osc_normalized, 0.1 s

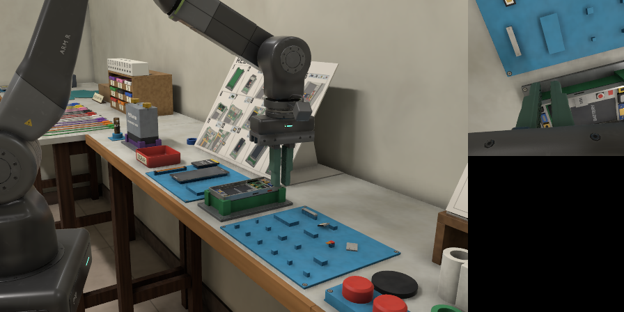R 545 17 62, 0 0 -100, -98 -22 0, 10. Camera 340 -779 333, 14 95 -27, 99 -14 0

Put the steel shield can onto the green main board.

[0.072, -0.149, -0.013, 0.002, 0.002, -0.127, 0.55]
